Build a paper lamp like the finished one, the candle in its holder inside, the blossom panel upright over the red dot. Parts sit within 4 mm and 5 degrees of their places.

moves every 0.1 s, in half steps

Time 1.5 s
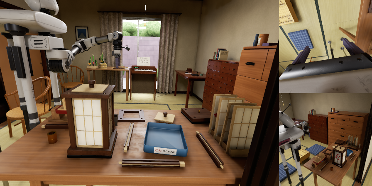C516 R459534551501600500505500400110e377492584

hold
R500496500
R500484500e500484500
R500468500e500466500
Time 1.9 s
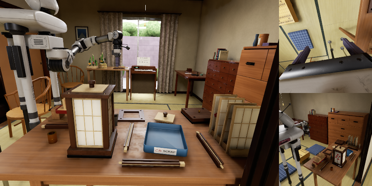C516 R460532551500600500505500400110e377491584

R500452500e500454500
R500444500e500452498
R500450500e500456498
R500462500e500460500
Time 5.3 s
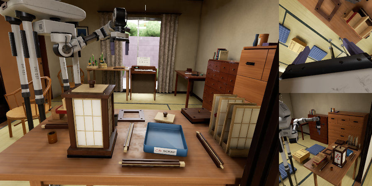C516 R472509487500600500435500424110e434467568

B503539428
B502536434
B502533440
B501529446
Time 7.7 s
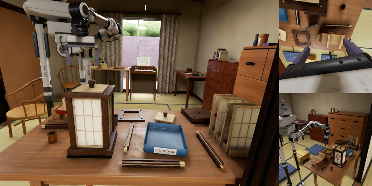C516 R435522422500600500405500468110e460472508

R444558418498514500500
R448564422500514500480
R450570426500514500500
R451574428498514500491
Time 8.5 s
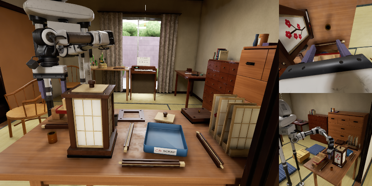C516 R415553393500600500401500488068e453488474

R478602463500514500500
R483604474498514500500
R490592485498512500500
R495572491500508500500
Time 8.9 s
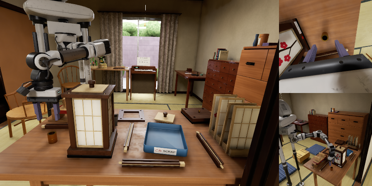C516 R410575387500600500400500498060e450500467

R500540496500504500500
R500514500
hold
hold
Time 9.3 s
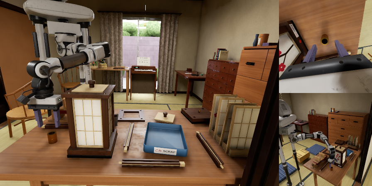C516 R410580386500600500400500499060e449502466

R502524504
R503550508
R503564506498500500500
R502562504
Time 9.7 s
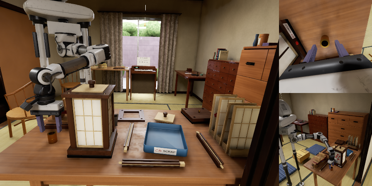C516 R411588387500600500400500499060e449506467

R500550500
R500536500
R500518500
hold
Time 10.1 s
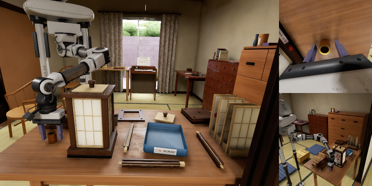C516 R411596388500600499400500499060e449511466

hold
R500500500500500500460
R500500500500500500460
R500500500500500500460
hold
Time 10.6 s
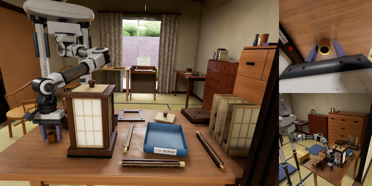C516 R411596388500600499400500499045e449511466

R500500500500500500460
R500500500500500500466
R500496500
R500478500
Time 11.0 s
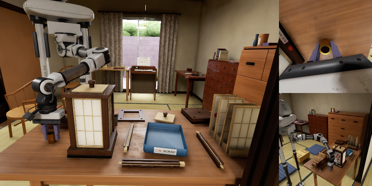C516 R411596388500600499400500499034e449511466

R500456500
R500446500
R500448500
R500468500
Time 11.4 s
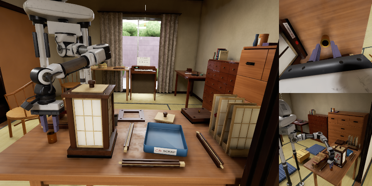C516 R411585388500600499400500499034e450505467

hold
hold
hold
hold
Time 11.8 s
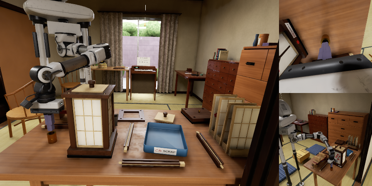C516 R411585388500600499400500499000e450504467

hold
R500496500500500500540
R500492500502500500540
R500492500502500500540
R500498500500500500540
